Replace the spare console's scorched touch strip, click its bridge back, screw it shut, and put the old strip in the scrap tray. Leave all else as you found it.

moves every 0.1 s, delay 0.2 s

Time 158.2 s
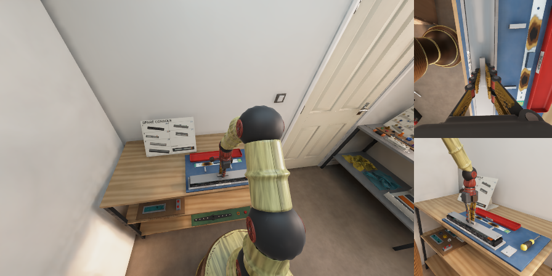C543 R525707382500600500487500599013e532556316

R501500497507500501500
R500500498507500500500
R500501498
R500501499
hold
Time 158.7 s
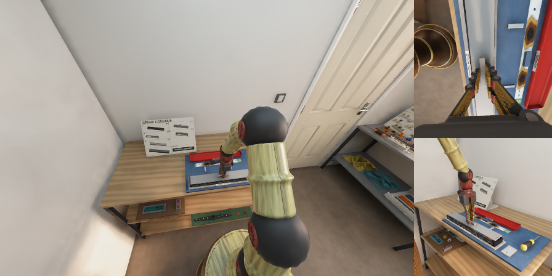C543 R525708382500599510487490599013e532555313

R500499499
R499498498501500500500
R499498497500499500500
R499499498498499500500
R499500499495500499500
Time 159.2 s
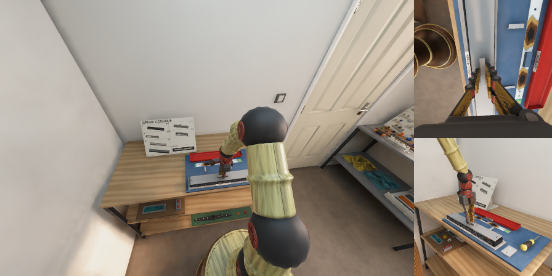C543 R525709381500599510486490599013e532555313

R499501500493499499500
R500502501493499499500
R500502500496500500500
R500501499
R501501499
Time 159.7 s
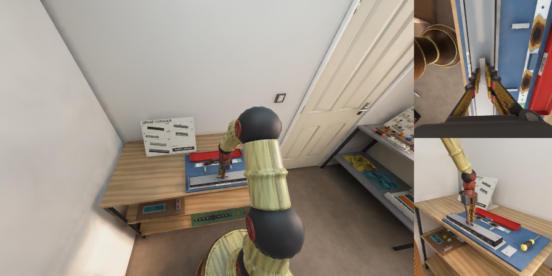C543 R525710382500600500486500599013e531558317

R501500499500500500500
R501500499
R500500499
R500500499
hold
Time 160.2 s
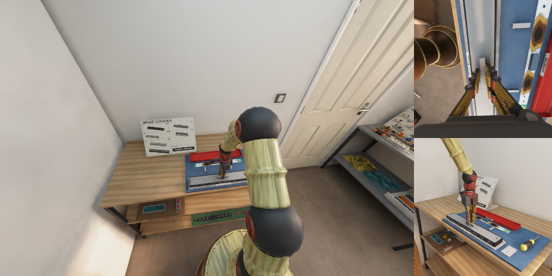C543 R525711382500600500486500599013e532558319

hold
R500500499500500500521
hold
hold
hold
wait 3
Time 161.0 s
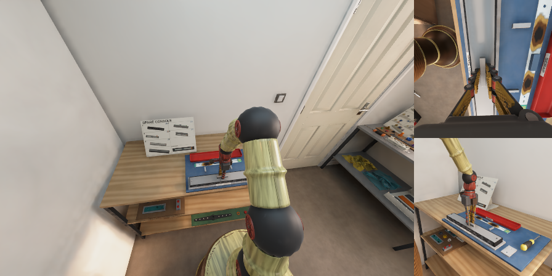C543 R525711382500600500486500599022e531559319

hold
R501492499
R501485500500501500500
R504476501500503500500
R510471502500505501516
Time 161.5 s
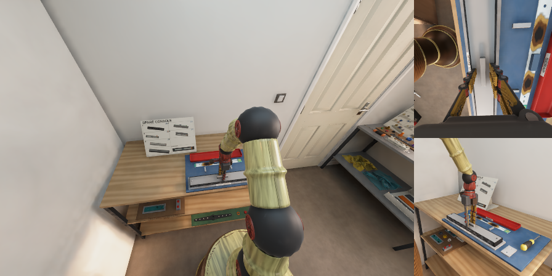C543 R525710382500600500486500599034e532557317

R524476508500512502500
R537485513500520504500
R548494518500527505500
R555498521501530505500
R557499521501531505500
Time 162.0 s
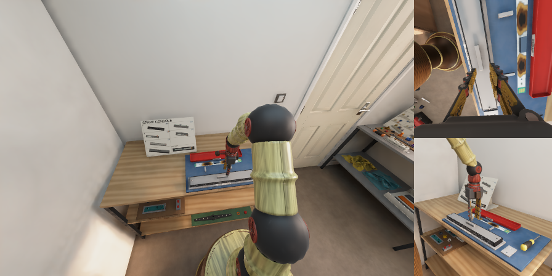C543 R537699387495600501510500599039e541554315

R557499521502532505500
R556499521504532504500
R556499521505531504500
R556498521505531503500
R556499521505532502500
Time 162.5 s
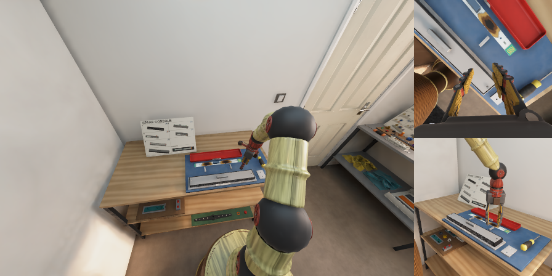C543 R568699399487599509564501577050e557559319

R556499521505532502500
R555500520506530501500
R547503518506526500500
R536507513504521500500
R521513508503513499500
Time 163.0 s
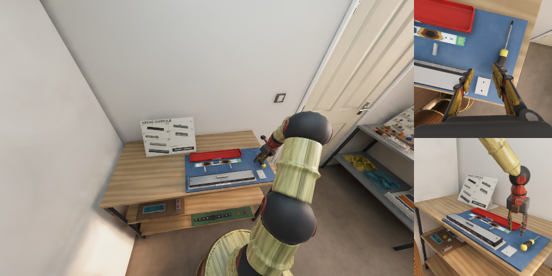C543 R598700410491597525596501529050e569565322

R509517503502506499500
R501514500501502499500
R499508499
R498503499
hold
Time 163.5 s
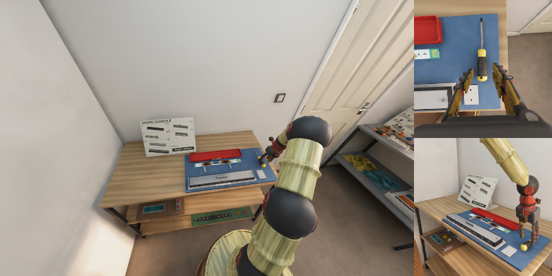C543 R606708414496596529599501513050e573570325

hold
hold
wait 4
R499497498
hold
hold
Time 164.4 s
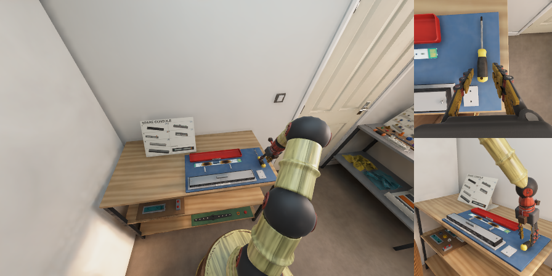C543 R606708414496596529599500513050e573570325

hold
R499503500500501500500
R498509501
R497514500500501500500
R498516500
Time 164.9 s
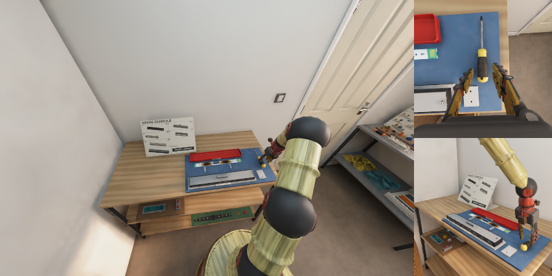C543 R606710414496596529599500512050e573572327

R499514499500501500500
R499510498
R500505498
R500503498
Re502500505
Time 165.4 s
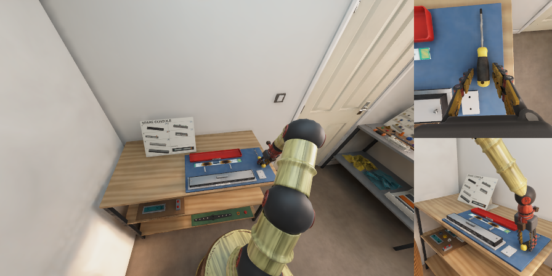C543 R605718414496596528599500511050e574576329

hold
hold
R499498499
R499498499501500500460
R499498499501500500460
R500498499500500500460
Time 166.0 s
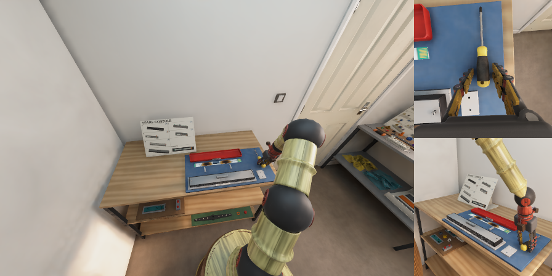C543 R605718414497596529599500511050e574576330

hold
R499498499500500500460
R499498498500500500460
hold
hold
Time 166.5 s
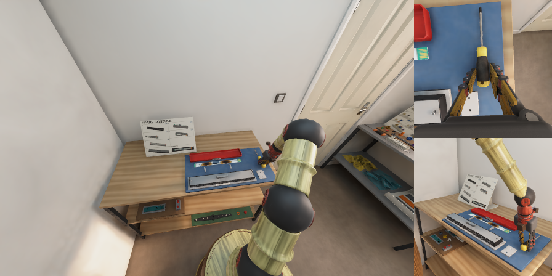C543 R605718415497596529599500511033e574576330

hold
hold
hold
R499494499
R500487499
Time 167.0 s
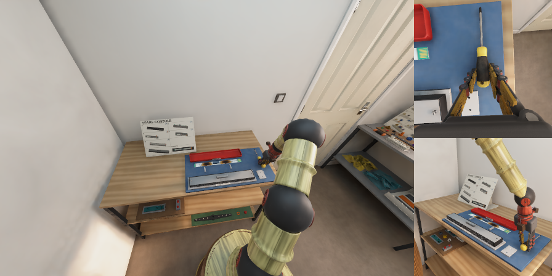C543 R606718414497596529599500511032e574575330

R504477498498497499500
R508470496495494499500
R517465496489488498500
R526462497482482496500
R530462500477477493500
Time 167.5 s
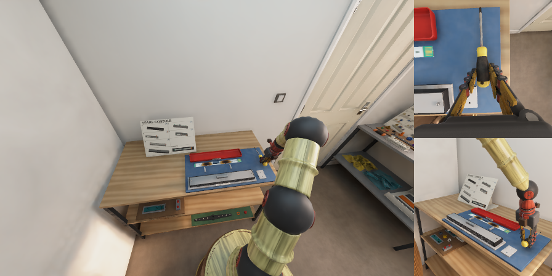C543 R608708414496597523598500517032e574571328

R529463504476474490500
R523464508477474487500
R517465511478474484500
R509468513480473482500
R501471514481473480500
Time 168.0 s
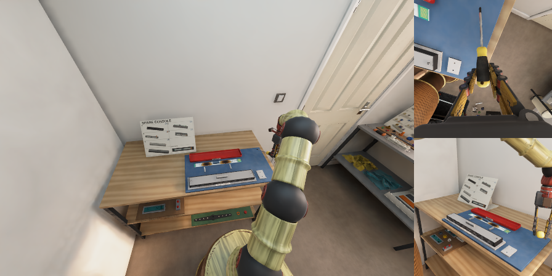C543 R622689415512598483581500558032e572581340

R493474513483473478500
R486476511485473477500
R479479506488473476500
R474483502490473476500
R469487495493473475500
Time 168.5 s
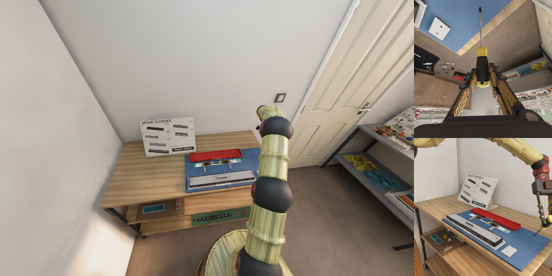C543 R621676422558576472544500590032e555582345

R467492490495474475500
R469500487497478479500
R475508488499483484500
R486516491499490490500
R495520495500496496500
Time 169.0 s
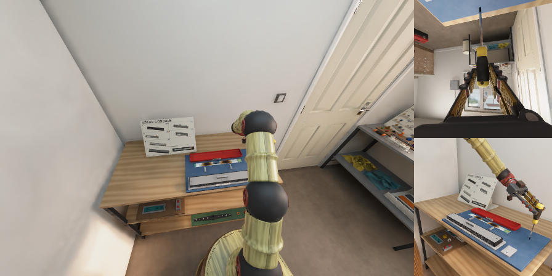C543 R606672420591541501499499600032e540574340

R499518498500499499500
R499513498
R498507497
R499503497
hold
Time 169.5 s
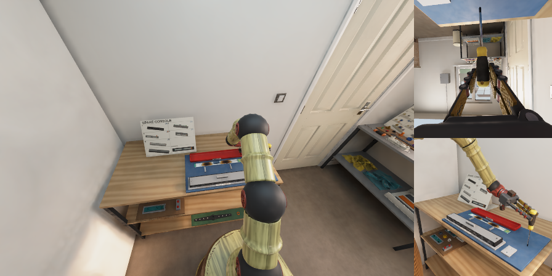C543 R603682418594535507493500600032e538579342

hold
hold
R500501498499500504500
R500501498499500509500
R499501497499500516500
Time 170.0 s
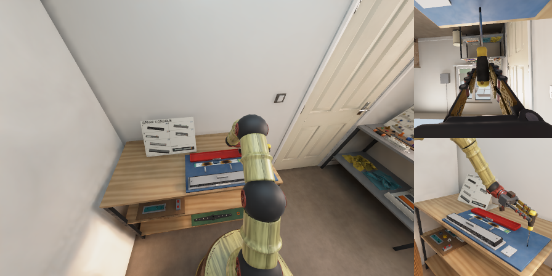C543 R603682418594534507493500600032e538579343

R499501497498500522500
R500501496497500526500
R501501497497500527500
R500501497497500526500
R500501498498500526500
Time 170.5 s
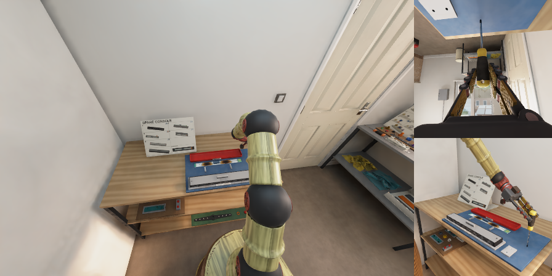C543 R604681419577563506493500600032e545568334

R501502498498500526500
R501502498498500526500
R501502497499500526500
R501502497499500526500
R501502498499500526500
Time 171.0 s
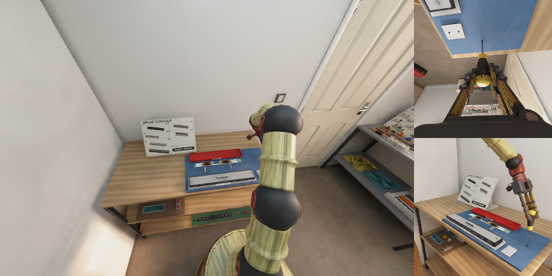C543 R605681419540592502493501600031e556563330

R501502498498500524500
R501502498499500518500
R499501498500500512500
R498501498500500507500
hold
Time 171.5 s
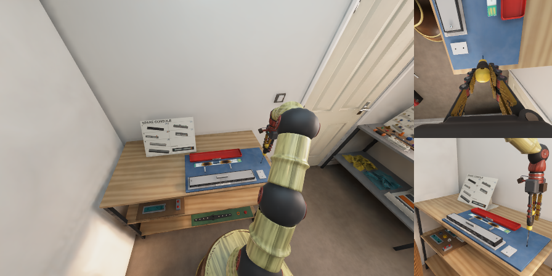C543 R605681418503600500493501600031e567567330

hold
hold
hold
R498496498
R497490498
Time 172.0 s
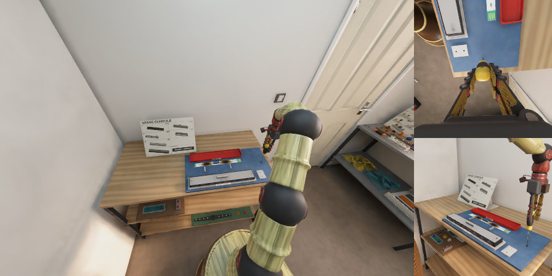C543 R606681418500600500493500600030e568567331

R494482497501495500500
R488476495501488500500
R473478490500475500500
R458484487499462500500
R448491485500453500500
